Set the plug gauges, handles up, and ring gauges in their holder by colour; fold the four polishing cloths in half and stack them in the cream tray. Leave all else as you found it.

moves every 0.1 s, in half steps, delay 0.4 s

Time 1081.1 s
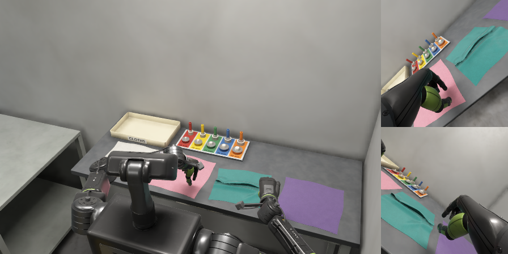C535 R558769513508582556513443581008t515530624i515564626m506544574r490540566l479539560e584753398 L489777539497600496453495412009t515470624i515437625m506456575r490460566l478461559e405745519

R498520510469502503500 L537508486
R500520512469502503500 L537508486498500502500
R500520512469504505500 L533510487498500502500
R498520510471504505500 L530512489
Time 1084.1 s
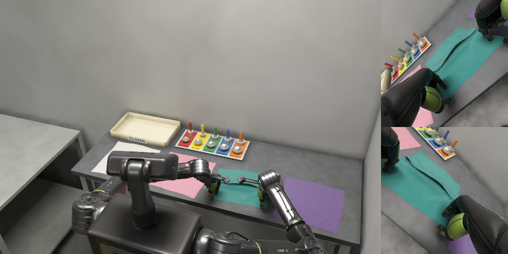C535 R560791519497599490520510597012t515528624i515566626m506544574r490540566l479539560e579756428 L510792532495599491454490412012t515472624i515434625m506456575r490460566l478461559e424751516

hold
R498500500 L496502497
R498502500
L498502500
R496502497 L498502500
R495502493i499501500 L496502497
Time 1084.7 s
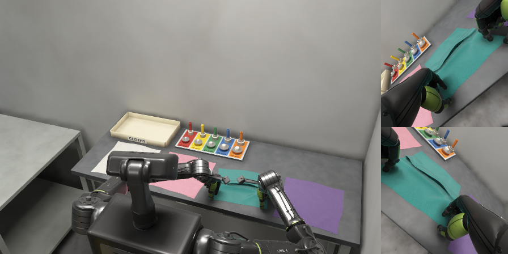C535 R560791518497599490520510597012t515528624i515566626m506544574r490540566l479539560e579756428 L510793532495599491454490412012t515472624i515434625m506456575r490460566l478461559e424751516

R494502489498500498500 L495502493i499499500
R492502487 L494502489
R491502480 L492502487
R490502476 L490502484500498500500
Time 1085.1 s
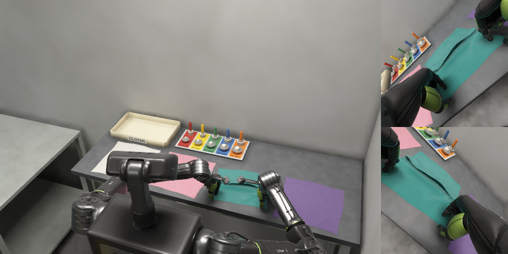C535 R559791518497600491520510597012t515528624i515566625m506544574r490540566l479539560e579756428 L510793532495599491454490412012t515472624i516434625m506456575r490460566l478461559e424751516

R490502474500500500500i500498499 L489502480i500503500
R488502474i500497499 L489502480500500500500
R488502474500500500500 L491504482i500504500
R490502476i500498500 L491504482500500500500
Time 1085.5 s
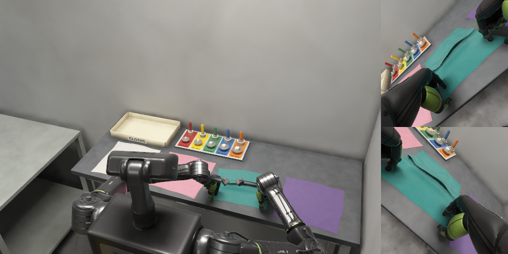C535 R558791516499600491520509597013t515528624i514568626m506544574r490540566l479539560e580756426 L509793531496600491454490412014t515472624i514431625m506456575r490460566l478461559e424751516

R490502476502500500500 L489504480502500500500i501506499
R490502476 L489504480502500500500
R490502476502500498500 L491502480i501506499
R490502476 L491502482500500498500i501505499
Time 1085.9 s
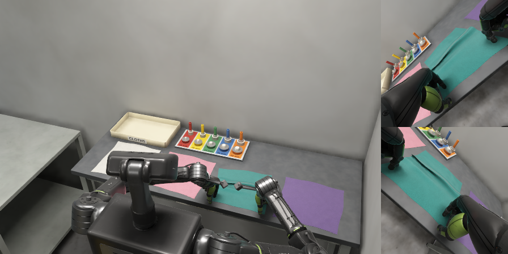C535 R557791511499600492521508598013t515528624i515567625m506544574r490540566l479539560e581756422 L508793527497600492454492412014t515472624i514430626m506456575r490460566l478461559e422752516

R489502478500500500500 L492502485502500498500
R491502482500500500500 L492502487
R492502485504500499500 L494502489504500499500
R494504487506500499500i501497499 L493504491507500497500
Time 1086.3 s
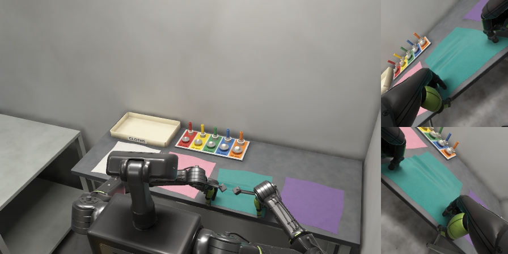C535 R555791506499600494521506598013t515528624i515567625m506544574r490540566l479539560e582756418 L507793524497600494454493411012t515472624i515434626m506457574r490460566l478461559e421753516

R496504489512500498500 L494504489511500494500
R496506487521500495500 L492506488520500489500
R494506487528500492500 L492506487525500486500i500503499
R494506487532500493500i500498500 L492506487527500486500
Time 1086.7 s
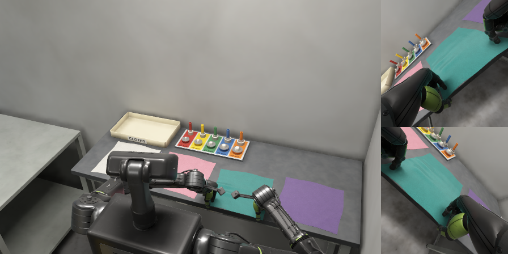C535 R554792503500600497521503598013t515528624i515567625m506544574r490540566l479539560e583756414 L506793522499600497454497411012t515472624i515435625m506457574r490460566l478461559e420754515

R496506487532500493500 L493508491529500485500
R496506489532500491500 L493508491531500485500
R495508491534500491500i500498500 L493508491531500485500i499500500
R495508491534500493500 L495508493529498483500
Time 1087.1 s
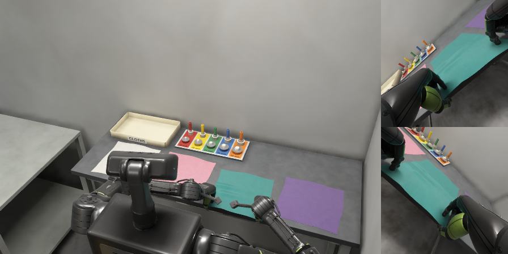C535 R553793502504598517521482596012t515528624i516566625m506544574r490540566l479539560e583755402 L505794520508598515454517413012t515472624i515435625m506457574r490460566l478461559e417758514

R495508491534500493500 L495508493529498483500
R495508491534500491500i499499500 L495508495531500485500
R495510493534500491500 L495510495531500485500
R497510495534500491500 L497510495529500483500i500500501
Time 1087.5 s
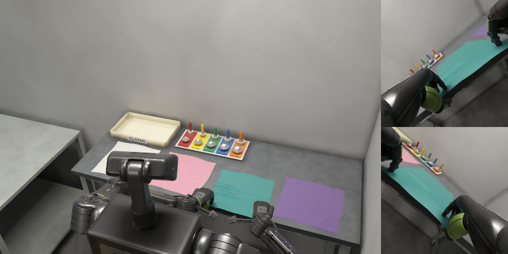C535 R553794501509591541519458589012t515528624i515566625m506544574r490540566l479539560e582757392 L505796519519591537458542419012t515472624i515435625m506457574r490460566l478461559e414763511

R497510495532500493500i500498500 L496510497529500483500
R497510495532500493500 L496510499531500485500
R496512497532500493500 L498510500529498485500i500501500
R498512498532500493500 L498508500527498484500
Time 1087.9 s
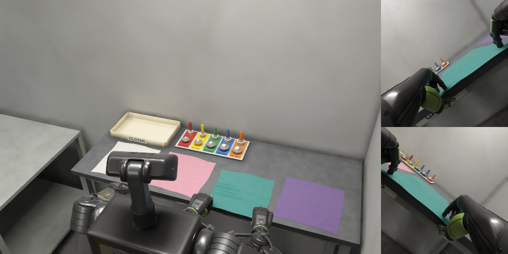C535 R553795500513577562516436575012t515528624i515566626m506544574r490540566l479539560e574765383 L505797519530577556464563431012t515472624i515434625m506456574r490460566l478461559e413768508

R498510500525500494500 L498508500522500488500i500501499
R496508499515500496500 L498506500515500492500
R498506500507500497500i501497499
L500500502502500498500
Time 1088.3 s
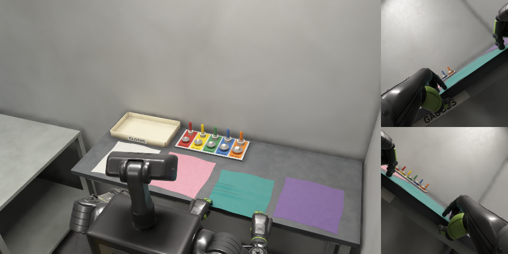C535 R552796500516562577513421560012t515528624i515567626m506544574r490540566l479539560e563775376 L505798518536562570472579445012t515472624i515434626m506457574r490460566l478461559e413772505

hold
L498500500
Ri500495498
Re514494502 L498498500498500502500
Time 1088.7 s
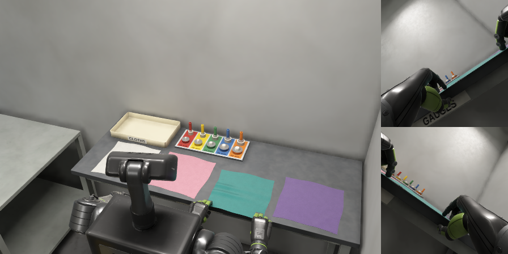C535 R553797500518553583511415552013t515528624i515568626m506544574r490540566l479539560e550784373 L505799518539553575475585453013t515472624i515433625m506456575r490460566l478461559e414774504

L498496500495500503500
Ri501495499 L498492502493500505500
L498488502491500505500i500503500
Ri501494499 L499488504487500506500i500502500
L501490508484500510500i500499500e498482514
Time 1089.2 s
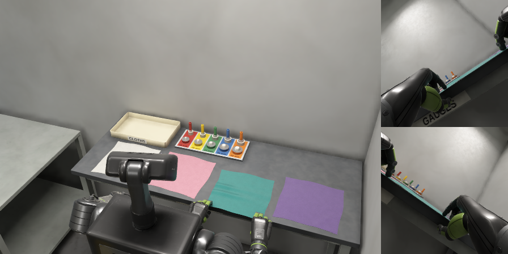C535 R553797501518553583511415552013t515528624i515567625m506544574r490540566l479539560e551783373 L505799518539553575475585453013t515472624i515433625m506456575r490460566l478461559e414774504

L503490509482500509500
L502492511482500509500
L503496509485502508500
L501498506489500506500
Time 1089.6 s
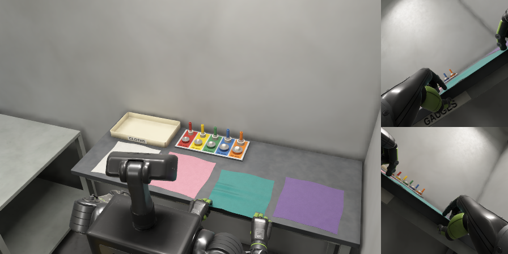C535 R553797500518553583511415552013t515528624i515567625m506544574r490540566l479539560e551783373 L505797519537560571472580447012t515472624i515435625m506457574r490460566l478461559e413773505

Ri501494499 L499502504493500505500
Ri501493500 L498502502496500501500
L498502502
hold
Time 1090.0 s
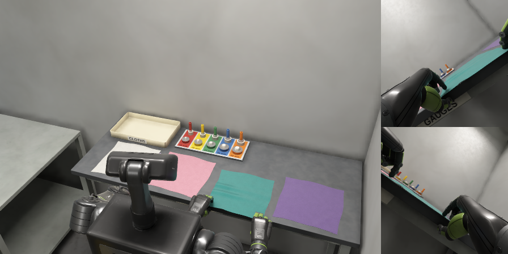C535 R553797501518553583511415552013t515528624i515567625m506544574r490540566l479539560e551783373 L506797521532572561466569436012t515472624i515434625m506456575r490460566l478461559e413769507

hold
hold
hold
Ri500494498
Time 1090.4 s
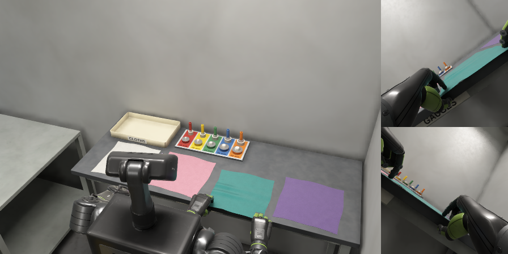C535 R553797500518553583511415552012t515528624i515566626m506544574r490540566l479539560e551783373 L506797521531574560465567434012t515472624i515434625m506456575r490460566l478461559e413769507

L498502502
Ri501494498
Ri501494498
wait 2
Li499501501
hold
L500502502
hold
L498504502i500501499
hold
Li500502499
L498502500500500500500
L496504497502500498500
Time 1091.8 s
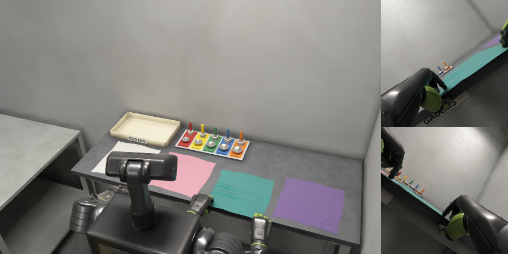C535 R553797500518553583511415552012t515528624i515566625m506544574r490540566l479539560e551783373 L506797521531574560466568435013t515472624i515433626m506457574r490460566l478461559e413769507

L497506495507500495500
L495506493511500494500
L495504493513500492500i501505499
Ri501494499 L495504491515500492500
L495506491515500492500i501506499
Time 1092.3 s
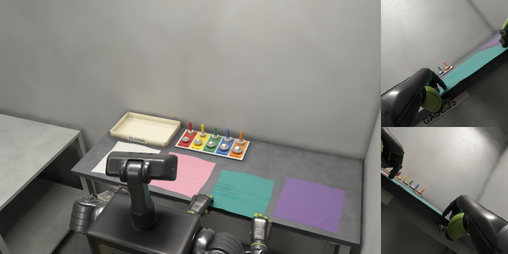C535 R553797501518553583511415552012t515528624i515566625m506544574r490540566l479539560e551783373 L506798521532573561466568435013t515472624i515432626m506456575r490460566l478461559e413770507

L495506491516500490500i501506499
L495504493513500492500
L495504493511500494500
L497504493507500497500i500506499
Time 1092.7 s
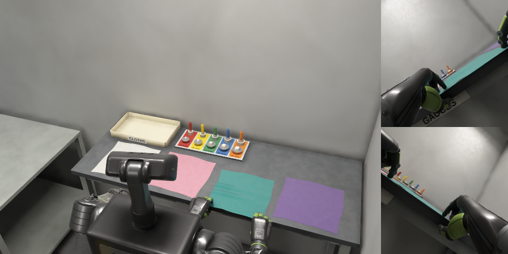C535 R553797501518553583511415552012t515528624i515566625m506544574r490540566l479539560e551783373 L505798520536564568470577444013t515472624i515432626m506456575r490460566l478461559e413773505

L499504496504500499500i500507498
hold
Li501508498
hold
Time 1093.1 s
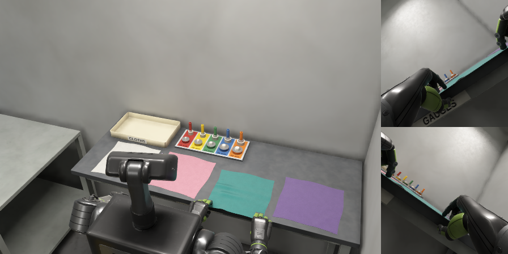C535 R553797500518553583511415552012t515528624i515566625m506544574r490540566l479539560e551783373 L505799519539555574475584452013t515472624i515432626m506456575r490460566l478461559e413775503

Li501509498
Rt500505500i500497499 Lt500495500i501505499
R498502502i500499500 L498500500i500502500
R498500502i500499500 L498498500t500495500i500501500
R498496502t500504500i501500500 L498494502t500495500
R500494502t500504500i500499500 L499492504t500496500
